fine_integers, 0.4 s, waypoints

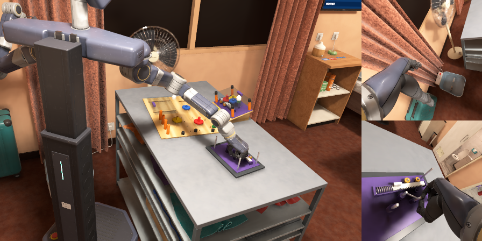R 204 -691 36, 0 0 -100, 3 -100 0, 0, tips 18 37 106, 19 53 108, 6 45 64, -10 42 58, -22 41 52. L 367 494 325, 0 0 -100, -100 0 0, 96, tips 15 12 123, 21 -106 124, 4 -106 125, -13 -107 122, -28 -104 102. Base. Camera -1013 -669 924, 84 19 -52, 28 -96 10
20405,-69125,3602,-31409,-445,-50,0,1765,3694,10592,1930,5305,10796,643,4468,6425,-1026,4172,5778,-2167,4149,5206,36734,49422,32507,22195,-22188,-13,9600,1504,1204,12307,2109,-10569,12422,399,-10622,12529,-1253,-10689,12155,-2813,-10438,10222,0,0,0

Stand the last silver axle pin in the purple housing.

20405,-69125,4402,-31404,-448,-50,0,1771,4068,10399,1998,4892,10561,643,4477,6427,-1043,4189,5769,-2109,4063,5257,36729,49494,32484,22199,-22196,-1,9600,1504,1203,12307,2109,-10569,12422,399,-10622,12529,-1253,-10689,12155,-2813,-10438,10222,19,5,7
